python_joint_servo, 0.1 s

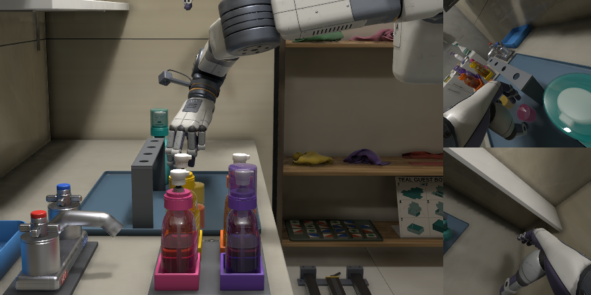R joints 83 50 -50 106 -115 100 -137, 568 -258 394, 0 0 -100, 100 0 0, 96, tips 15 -12 123, 21 106 124, 4 106 125, -13 107 122, -28 104 102. L joints 80 13 -104 81 63 -105 148, 557 105 66, 0 1 -100, -22 -98 -1, 50, tips 15 -14 124, 24 -79 125, 6 -80 125, -10 -41 66, -21 -39 60. Torso joints 719. Base. Camera 244 1483 377, 16 -97 -19, -99 -17 0
right.servo_j([1.449, 0.880, -0.869, 1.843, -2.001, 1.744, -2.385])
right.gripper.move(0.096)
right.move_thumb(0.015, -0.012, 0.123)
right.move_index(0.021, 0.106, 0.124)
right.move_middle(0.004, 0.106, 0.125)
right.move_ring(-0.013, 0.107, 0.122)
right.move_little(-0.028, 0.104, 0.102)
left.servo_j([1.396, 0.231, -1.811, 1.422, 1.095, -1.839, 2.590])
left.gripper.move(0.050)
left.move_thumb(0.015, -0.014, 0.124)
left.move_index(0.024, -0.079, 0.125)
left.move_middle(0.006, -0.080, 0.125)
left.move_ring(-0.010, -0.041, 0.066)
left.move_little(-0.021, -0.039, 0.060)
torso.move(0.719)
base.move(0.000, 0.000, 0.000)

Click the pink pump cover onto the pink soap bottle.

left.servo_j([1.362, 0.222, -1.824, 1.392, 1.069, -1.811, 2.589])
left.gripper.move(0.040)
left.move_thumb(0.015, -0.019, 0.124)
left.move_index(0.024, -0.074, 0.125)
left.move_middle(0.006, -0.075, 0.125)
left.move_ring(-0.010, -0.040, 0.066)
left.move_little(-0.021, -0.039, 0.059)
